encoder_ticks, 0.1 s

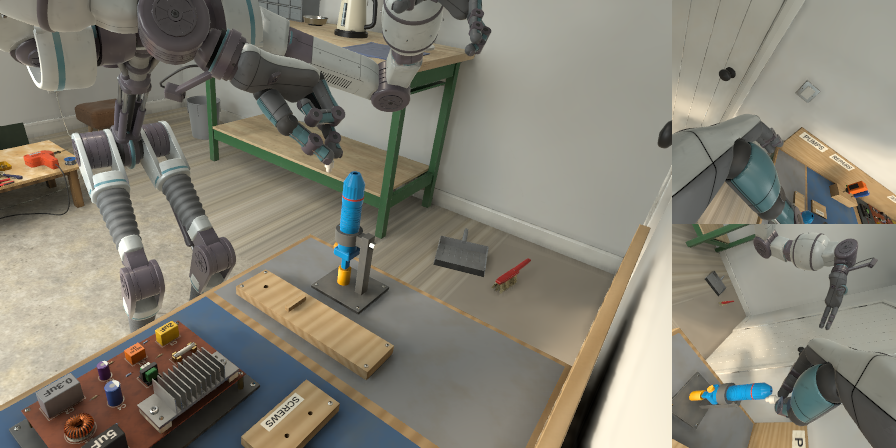R joints 169 39 -133 118 89 -3 -25, 742 11 249, 68 23 -69, -15 97 17, 0, tips 22 48 153, 25 68 155, 9 55 79. L joints 76 61 2 126 77 -81 104, 667 300 401, 36 -84 -40, -83 -48 27, 119, tips 21 14 152, 30 -130 154, 6 -130 154. Torso joints 289. Camera 1217 -395 488, -64 58 -50, 64 77 8
3973,2494,534,3391,3058,2013,1767,0,22,48,153,25,68,155,9,55,79,2917,2747,2067,3479,2928,1126,3231,119,21,14,152,30,-130,154,6,-130,154,289

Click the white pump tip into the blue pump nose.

3951,2494,576,3377,3096,1983,1732,0,23,58,150,27,57,151,9,55,79,2915,2747,2068,3479,2928,1126,3230,119,21,14,152,30,-130,154,6,-130,154,290
